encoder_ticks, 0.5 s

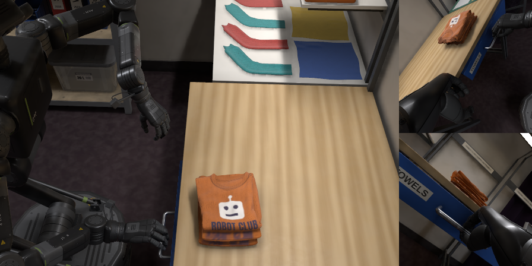R joints 17 52 -61 105 -60 -50 111, 480 -247 717, 70 -1 -72, 72 5 70, 0, tips 16 40 123, 20 48 122, 7 45 122, -12 48 120, -29 53 110. L joints 94 43 -107 123 55 -59 59, 407 92 837, -12 7 -99, -84 52 14, 29, tips 15 -25 124, 21 -69 125, 4 -69 125, -13 -70 122, -28 -72 109. Torso joints 249. Base. Camera 624 -980 2009, -3 68 -74, 100 4 0
2246,2640,1354,3239,1364,1478,3307,0,16,40,123,20,48,122,7,45,122,-12,48,120,-29,53,110,3122,2537,835,3449,2676,1378,2723,29,15,-25,124,21,-69,125,4,-69,125,-13,-70,122,-28,-72,109,249,0,0,2048

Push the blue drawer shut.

2257,2632,1359,3228,1378,1486,3301,0,21,79,99,20,32,114,5,40,119,-11,45,119,-27,49,109,3122,2537,835,3449,2675,1378,2723,30,15,-24,124,21,-69,125,4,-69,125,-13,-70,122,-28,-72,109,250,0,0,2048
